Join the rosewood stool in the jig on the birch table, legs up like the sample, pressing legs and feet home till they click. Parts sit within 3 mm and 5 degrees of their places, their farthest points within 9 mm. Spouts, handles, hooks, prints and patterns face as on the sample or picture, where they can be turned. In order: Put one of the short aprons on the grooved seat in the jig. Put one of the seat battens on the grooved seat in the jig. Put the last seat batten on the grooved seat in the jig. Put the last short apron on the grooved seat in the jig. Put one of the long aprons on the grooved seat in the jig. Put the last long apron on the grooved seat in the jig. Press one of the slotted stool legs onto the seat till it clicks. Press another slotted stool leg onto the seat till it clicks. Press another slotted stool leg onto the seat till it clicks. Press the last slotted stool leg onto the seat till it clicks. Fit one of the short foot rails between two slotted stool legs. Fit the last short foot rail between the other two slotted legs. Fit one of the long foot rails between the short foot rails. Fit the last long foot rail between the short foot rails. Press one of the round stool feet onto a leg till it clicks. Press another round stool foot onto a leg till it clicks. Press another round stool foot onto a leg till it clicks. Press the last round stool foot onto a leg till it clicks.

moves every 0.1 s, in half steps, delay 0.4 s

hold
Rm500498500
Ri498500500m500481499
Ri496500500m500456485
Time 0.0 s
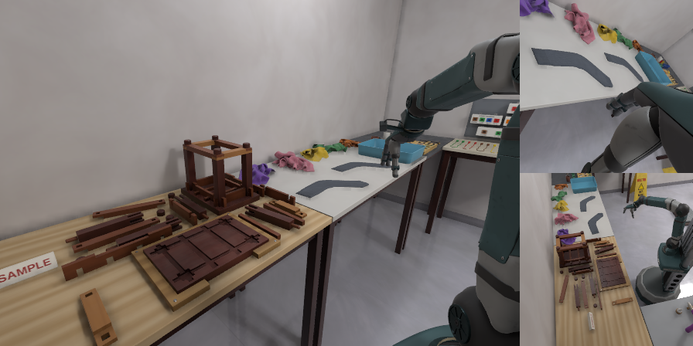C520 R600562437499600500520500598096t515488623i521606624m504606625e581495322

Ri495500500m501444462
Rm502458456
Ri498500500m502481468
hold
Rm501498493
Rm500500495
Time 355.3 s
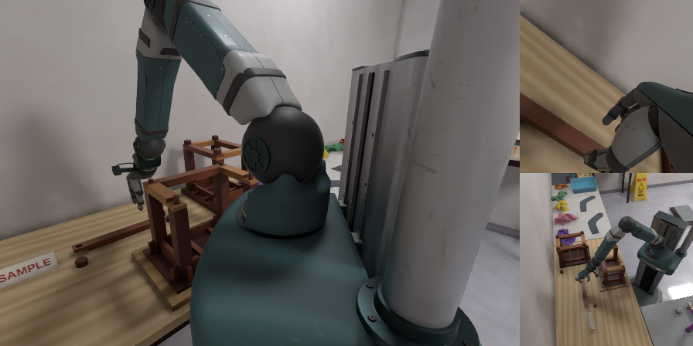C520 R396592432494600494436501577027t515517625i515576625m506543574e457467382

R497516498
hold
R500500500
hold
hold
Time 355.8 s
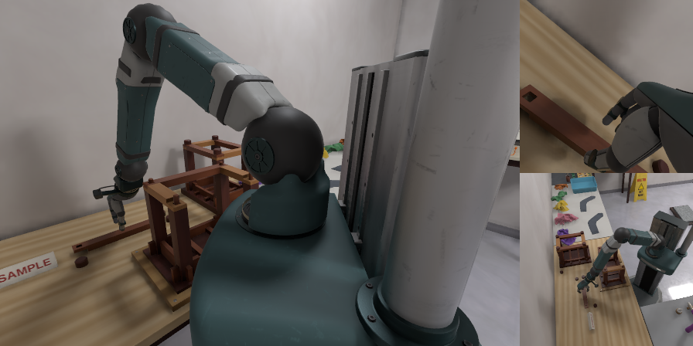C520 R384605427493599493431500572027t515517625i515576625m506543574e447478383

R500506500
R500512500
R498524499
R498530499
R501528498
R503520499
hold
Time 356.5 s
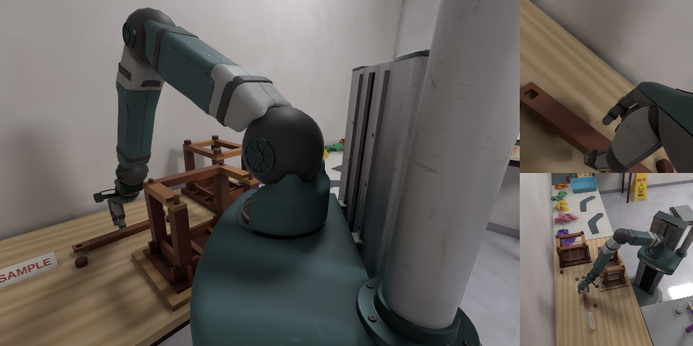C520 R384607427492599493431500573027t515517625i515576625m506543574e446480384

hold
hold
R500500500t501507500i500495500
hold
Rt500507500i500495500
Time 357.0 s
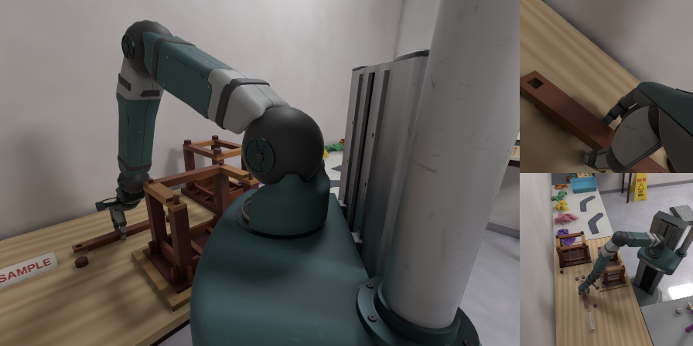C520 R384613426492599493431500572027t515517625i515576625m506543574e445484385

Rt500505500i500495500
Rt500502500i500498500
Rt500506499i500494499m500500499
Rt501510497i501490497m500500497
Rt501513497i502487497
Rt501512497m500500497
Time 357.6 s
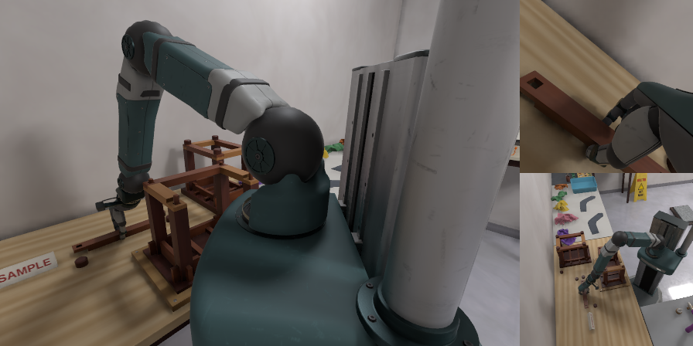C520 R384613426492599493431500572017t515525625i515570625m506543574e445484385

Rt501513497i502487497m500500497
Rm500500497
Ri501488497m500500497
Rm500500497
R500494500
R500486500m500500497
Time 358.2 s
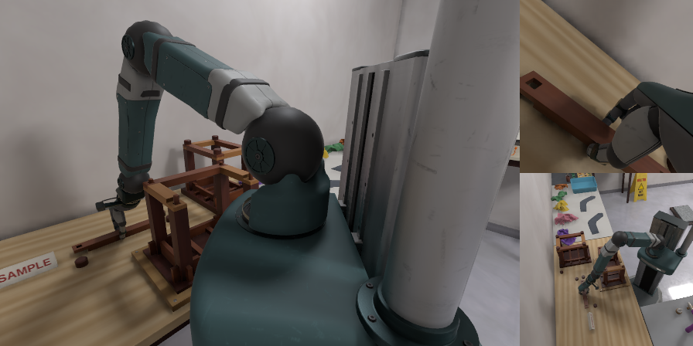C520 R384613426492599493431500573014t515526624i516568625m506543570e445484385

R503472502
R509456505500502500500
R522442511500504500500m500501498
R535434519500508500500
R548432524500510500500
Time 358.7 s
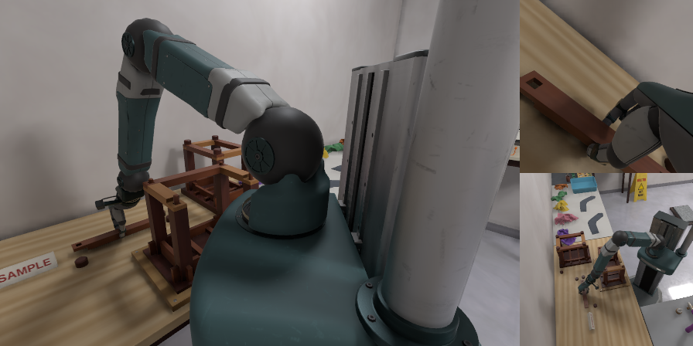C520 R384611426492599493431500573014t515526624i516568625m507543565e445483385

R553434528498510499500
R557436530499512497500
R559438531500512500500
R561438527500512500500
R561436523500512500500
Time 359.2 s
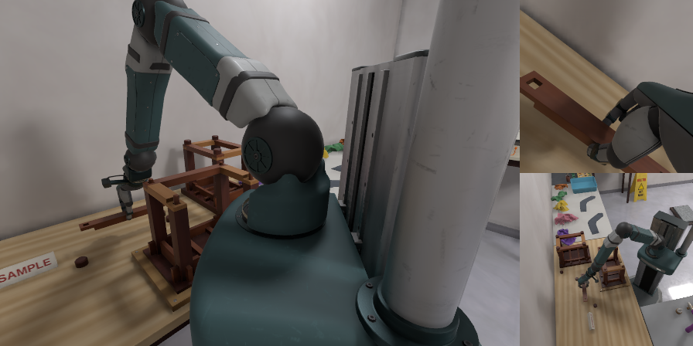C520 R392596431491599493435499576015t515526624i516568625m507544563e453471383

R561436516500510500500
R561436507499510497500
R562436498498508499500
R561436488500508500500
R562436479500506500500
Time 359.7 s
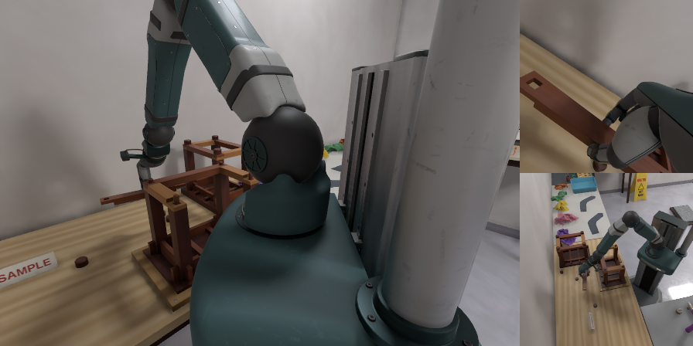C520 R407579437491599494444499583015t515526624i516568625m507544563e465458379

R559438472498506499500
R558438470498506499500
R556440469498506499500
R553444471500506500500
R548450475
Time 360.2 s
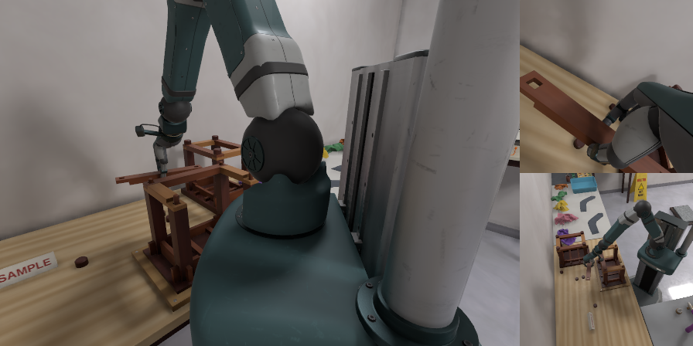C520 R423563434491599495450500587015t515526624i516568625m507544563e480446369

R536462479498504499500
R523474488
R512486496
R505494499500500500500
hold
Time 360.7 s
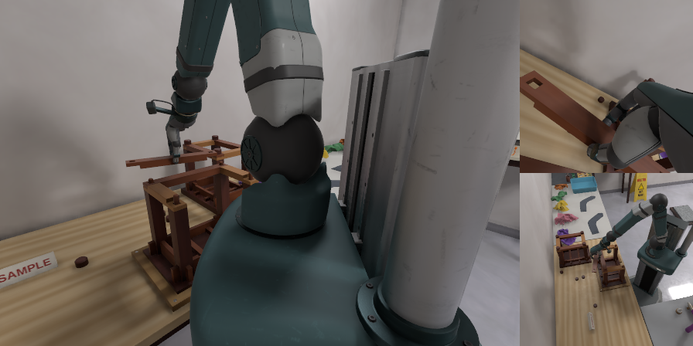C520 R436549426490599496455499589015t515526624i516568625m507544563e494438353

hold
hold
B496500504
B486500514
B471499527
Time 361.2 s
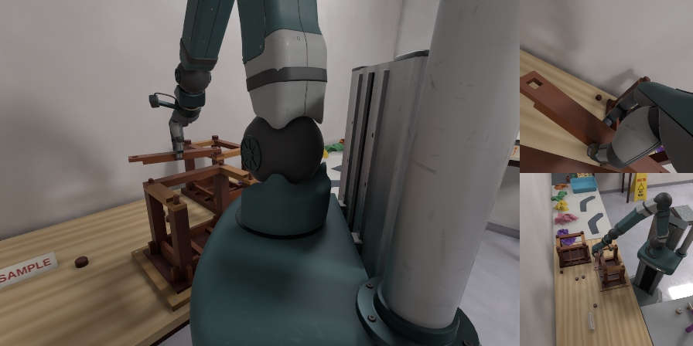C520 R438546425490599495456500590015t515526624i516568625m507544563e497437348

B457499536
R505498499 B447499543
B440498552
B438498558
R501498498 B441498556
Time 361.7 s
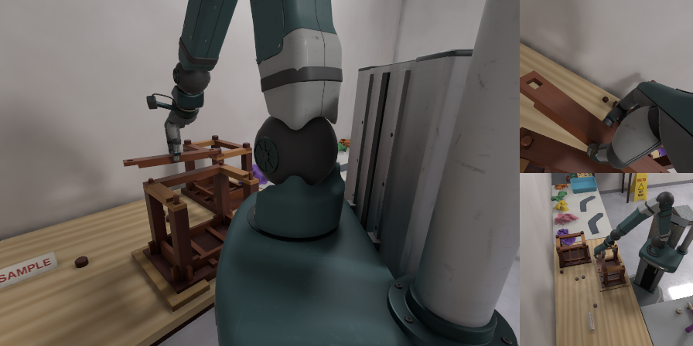C520 R439547418491599495449500586015t515526624i516568625m507544563e502437346

B448499550
B459500540
B472501527
R497500501 B488501513
R496502502
